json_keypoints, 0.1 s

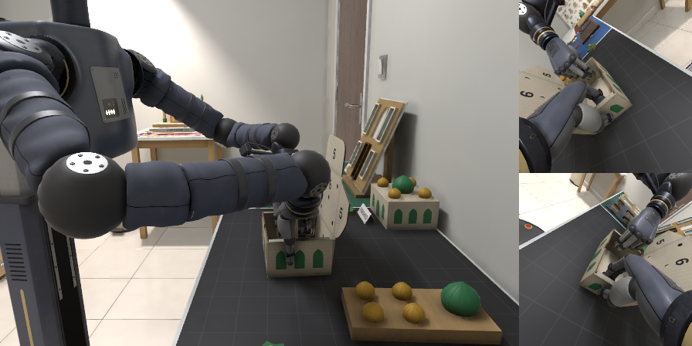R 504 -120 44, -1 4 -100, -15 99 4, 4, tips 14 34 124, 22 53 123, 6 54 122, -10 43 56, -22 42 51. L 485 37 42, 5 -4 -100, -5 100 -4, 3, tips 17 -39 123, 23 -58 124, 8 -56 123, -10 -44 55, -22 -41 51. Base. Camera 533 -797 378, -12 96 -24, 99 11 -2
{"right": {"points": [505.6, -124.4, 164.4, 505.9, -131.3, 44.0, 502.3, -107.7, 45.0], "thumb": [13.6, 34.4, 124.2], "index": [22.1, 53.0, 122.6], "middle": [6.0, 53.5, 121.9], "ring": [-10.3, 43.3, 55.8], "little": [-22.2, 41.6, 50.6]}, "left": {"points": [479.4, 41.8, 161.7, 484.4, 49.0, 41.5, 485.4, 25.8, 42.4], "thumb": [16.5, -39.0, 123.2], "index": [22.6, -58.0, 123.5], "middle": [7.5, -56.4, 122.6], "ring": [-10.1, -43.8, 55.1], "little": [-22.2, -41.4, 51.4]}, "base": [0.0, 0.0, 0.000]}

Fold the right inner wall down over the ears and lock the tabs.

{"right": {"points": [507.1, -123.3, 155.2, 506.5, -128.4, 34.9, 503.4, -108.6, 35.8], "thumb": [14.6, 56.5, 115.7], "index": [21.4, 47.9, 120.7], "middle": [5.3, 48.2, 119.8], "ring": [-10.4, 43.7, 56.3], "little": [-21.4, 41.2, 51.3]}, "left": {"points": [480.4, 44.2, 147.7, 482.9, 50.2, 27.5, 483.8, 30.2, 28.2], "thumb": [20.2, -72.7, 104.2], "index": [20.8, -44.7, 117.9], "middle": [5.5, -44.2, 116.3], "ring": [-10.1, -43.3, 55.6], "little": [-21.2, -41.4, 50.7]}}
